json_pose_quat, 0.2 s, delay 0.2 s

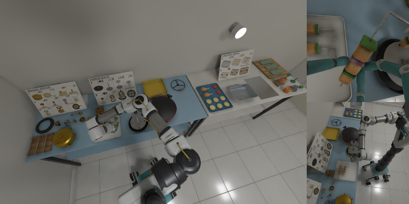R 556 31 125, 41 -42 -81, -75 -66 -3, 18, tips 0 -24 199, 6 9 196, -6 9 196. Base. Camera 40 -38 1130, 46 -27 -85, -50 -86 0
{"arm": {"position": [0.556, 0.031, 0.125], "rotation": [0.111, 0.866, -0.394, 0.286], "gripper": 0.018, "thumb": [0.000, -0.024, 0.199], "index": [0.006, 0.009, 0.196], "middle": [-0.006, 0.009, 0.196]}, "base": [0.000, 0.000, 0.000]}

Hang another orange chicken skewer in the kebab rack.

{"arm": {"position": [0.545, 0.002, 0.136], "rotation": [0.109, 0.864, -0.272, 0.409], "gripper": 0.003, "thumb": [0.000, -0.008, 0.194], "index": [0.000, -0.002, 0.192], "middle": [0.001, -0.003, 0.192]}}
